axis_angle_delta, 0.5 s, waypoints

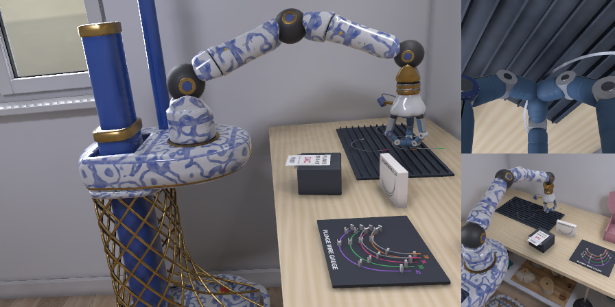R 672 -43 65, 2 -1 -100, 100 7 2, 0, tips 0 -9 133, 6 4 133, -7 4 132. Base. Camera 308 -1174 480, -11 94 -33, 99 8 -10

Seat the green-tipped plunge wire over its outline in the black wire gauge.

position: -4.7 -8.5 7.7; rotation: -0.24 -0.96 0.15 26.3; thumb: 0.0 0.2 -0.1; index: -0.4 -0.2 -0.3; middle: 0.3 -0.1 -0.2
base: 0.0 0.0 0.0
